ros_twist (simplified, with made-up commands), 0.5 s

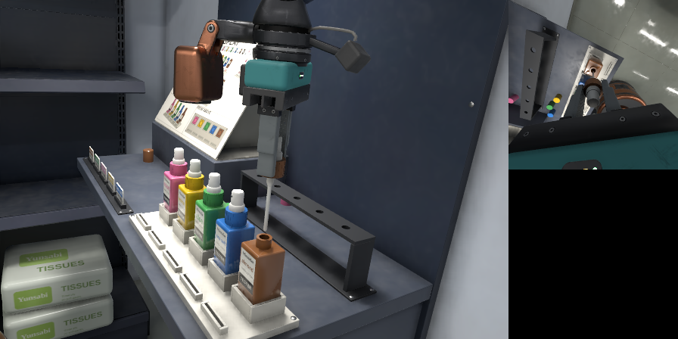R 755 -241 1023, 0 0 -100, -50 -87 0, 31. Camera 649 -708 1165, 17 94 -31, 98 -15 9

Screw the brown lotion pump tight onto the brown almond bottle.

twist: {linear: {x: 0.000, y: 0.000, z: -0.035}, angular: {x: 0.00, y: 0.00, z: 0.00}}
gripper: {position: 0.000}
